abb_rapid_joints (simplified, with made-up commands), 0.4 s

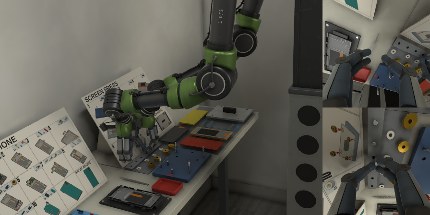R joints -35 13 55 -30 -35 -135, 500 36 842, 0 0 -100, -99 -16 0, 0, tips 0 -9 145, 12 9 147, -12 5 146. L joints 8 -1 81 41 -77 91, 466 208 893, 0 0 -100, 31 -95 0, 23, tips 0 21 146, 12 -20 147, -12 -20 147. Torso joints 843. Base. Camera -354 1346 1599, 47 -80 -36, -87 -48 -8
T_ROB_R: MoveAbsJ [-35.1,12.9,55.5,-29.6,-34.8,-134.5], v10, fine, tool0;
T_ROB_R: g_MoveTo 0.0;
T_ROB_R: Set_thumb [0.0,-9.3,145.0];
T_ROB_R: Set_index [11.5,9.2,147.0];
T_ROB_R: Set_middle [-11.5,4.7,145.9];
T_ROB_L: MoveAbsJ [8.5,-0.6,81.4,40.8,-76.8,91.1], v10, fine, tool0;
T_ROB_L: g_MoveTo 23.2;
T_ROB_L: Set_thumb [0.0,20.6,145.6];
T_ROB_L: Set_index [11.5,-19.7,146.9];
T_ROB_L: Set_middle [-11.5,-19.6,146.6];
Set_torso [843.0];
Set_base [0.0,0.0,0.0];

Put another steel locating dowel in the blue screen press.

T_ROB_R: MoveAbsJ [-44.6,2.3,70.1,-38.9,-50.6,-111.5], v200, fine, tool0;
T_ROB_R: Set_thumb [0.0,-7.2,144.2];
T_ROB_R: Set_index [11.5,4.9,145.3];
T_ROB_R: Set_middle [-11.5,4.9,146.4];
T_ROB_L: MoveAbsJ [8.5,-0.6,81.3,40.8,-76.8,91.1], v10, fine, tool0;
T_ROB_L: g_MoveTo 23.3;
T_ROB_L: Set_thumb [0.0,19.8,145.5];
T_ROB_L: Set_index [11.5,-19.5,146.8];
T_ROB_L: Set_middle [-11.5,-19.8,146.6];
Set_base [-0.2,0.0,0.0];
